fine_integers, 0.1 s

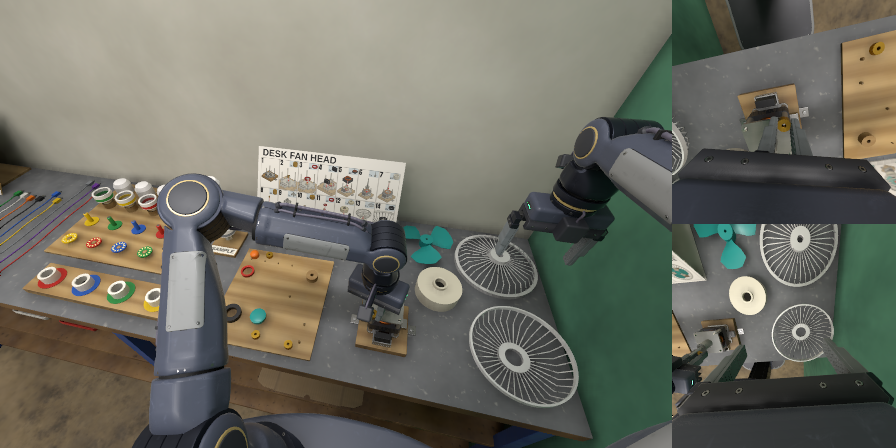R 465 -281 284, 0 0 -100, -1 -100 0, 110. L 380 -4 111, 0 0 -100, 29 96 0, 18. Base. Camera 52 15 711, 69 14 -71, 19 -98 0
46504,-28093,28360,-31411,139,-4,11000,38024,-389,11080,-4629,-31029,-8,1763,0,0,0

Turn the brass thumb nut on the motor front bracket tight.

46510,-28097,28353,-31418,139,-20,11000,38113,-433,11122,-11770,-29080,-19,0,10,2,2
